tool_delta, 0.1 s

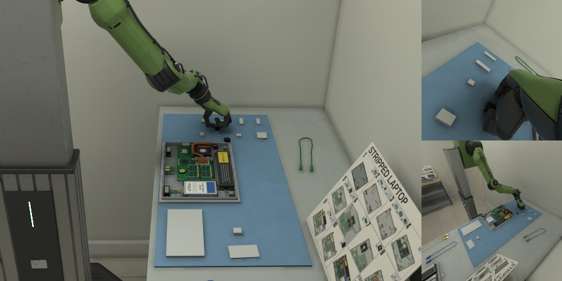R 59 967 1786, -1 100 0, 100 1 5, 5, tips 17 32 106, 18 60 108, 6 43 74, -10 40 65. Base. Camera 978, 2 49 87, 100 -4 0

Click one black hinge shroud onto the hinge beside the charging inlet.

R500500496499500500495t501504498i501496498m500500498r500500497 B500500500
